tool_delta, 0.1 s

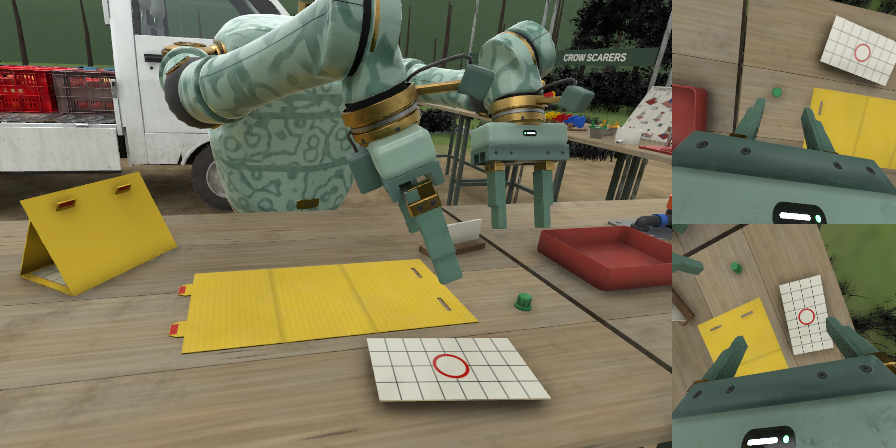R 101 162 384, 43 90 2, 6 -1 -100, 110. L 249 176 506, 7 93 -36, -99 1 -17, 51. Base. Camera 294, 2 36 93, 100 -5 0

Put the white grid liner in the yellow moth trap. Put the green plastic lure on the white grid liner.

R500500500 L500500500 B511500502
